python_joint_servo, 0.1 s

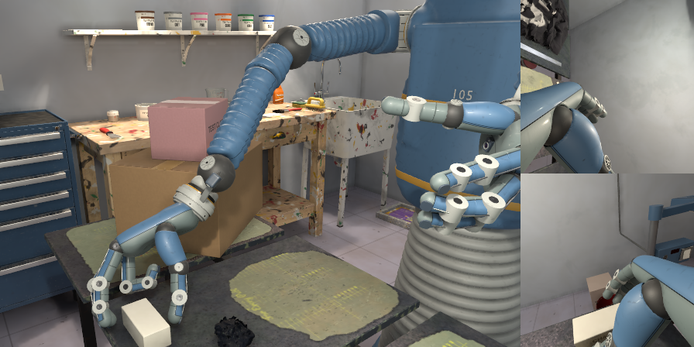R joints 89 3 30 47 55 16 -32, 1002 -99 38, 31 49 -81, 84 -55 -1, 98, tips 27 13 198, 42 137 200, 11 137 200, -19 64 107. L joints 132 5 5 133 5 81 105, 728 262 390, 87 -49 8, -48 -78 40, 154, tips 26 17 196, 37 -167 198, 7 -168 200, -22 -169 194. Torso joints 351. Camera 1232 587 524, -57 -77 -30, -80 60 0
right.servo_j([1.551, 0.057, 0.519, 0.825, 0.957, 0.272, -0.555])
right.gripper.move(0.098)
right.move_thumb(0.027, 0.013, 0.198)
right.move_index(0.042, 0.137, 0.200)
right.move_middle(0.011, 0.137, 0.200)
right.move_ring(-0.019, 0.064, 0.107)
left.servo_j([2.303, 0.085, 0.083, 2.317, 0.090, 1.417, 1.834])
left.gripper.move(0.154)
left.move_thumb(0.026, 0.017, 0.196)
left.move_index(0.037, -0.167, 0.198)
left.move_middle(0.007, -0.168, 0.200)
left.move_ring(-0.022, -0.169, 0.194)
torso.move(0.351)

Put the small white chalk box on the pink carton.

right.servo_j([1.555, 0.054, 0.515, 0.832, 0.956, 0.285, -0.555])
right.gripper.move(0.099)
right.move_thumb(0.027, 0.012, 0.198)
left.servo_j([2.303, 0.086, 0.083, 2.316, 0.088, 1.416, 1.834])
